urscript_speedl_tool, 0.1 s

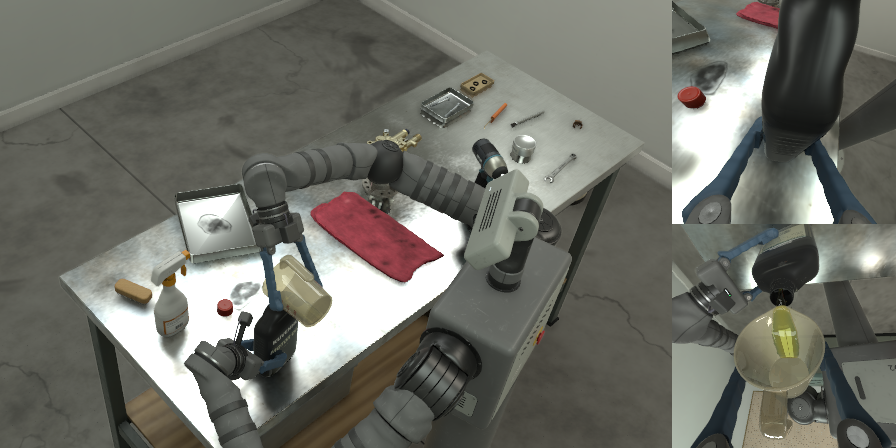R 21 1312 1117, 31 80 -51, 72 16 68, 95. L -32 1545 1134, 45 64 62, 81 0 -59, 53. Camera 1599, 6 70 71, 100 -8 0

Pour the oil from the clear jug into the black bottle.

speedl(in_tool([0.006, -0.004, -0.016, 0.06, -0.29, 0.01]), a=5) # right
rq_move(80) # right
speedl(in_tool([0.000, 0.000, 0.000, 0.00, 0.00, 0.00]), a=5) # left
rq_move(164) # left
